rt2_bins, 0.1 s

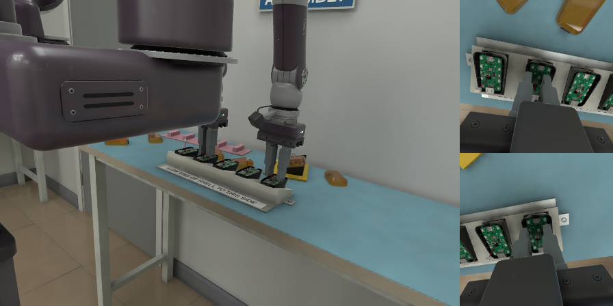R 417 -145 60, -1 0 -100, 0 -100 0, 21. L 417 72 60, 1 0 -100, 1 -100 0, 16. Base. Camera -181 -448 302, 77 57 -30, 61 -79 8

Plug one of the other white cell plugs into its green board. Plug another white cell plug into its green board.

0 128 128 128 128 128 128 180 128 128 128 128 128 128 183 128 128 128
